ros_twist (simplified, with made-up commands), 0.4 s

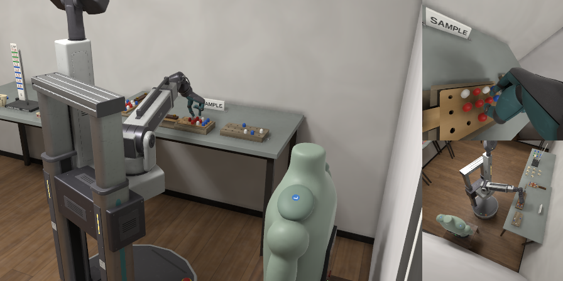R 634 212 866, 0 0 -100, 91 -42 0, 5, tips 15 29 121, 15 66 123, 7 33 72, -8 28 66, -17 31 57. Base. Camera -931 -1347 1673, 67 62 -40, 69 -73 2

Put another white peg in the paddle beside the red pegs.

twist: {linear: {x: 0.072, y: -0.210, z: 0.002}, angular: {x: 0.00, y: 0.00, z: 0.00}}
gripper: {position: 0.010}
thumb: {thumb_x: 0.000, thumb_y: 0.000, thumb_z: 0.000}
index: {index_x: 0.000, index_y: 0.000, index_z: 0.000}
middle: {middle_x: -0.001, middle_y: 0.006, middle_z: 0.022}
ring: {ring_x: -0.001, ring_y: 0.005, ring_z: 0.017}
little: {little_x: -0.002, little_y: 0.001, little_z: 0.022}
cmd_vel: {linear: {x: 0.000, y: 0.000}, angular: {z: 0.000}}
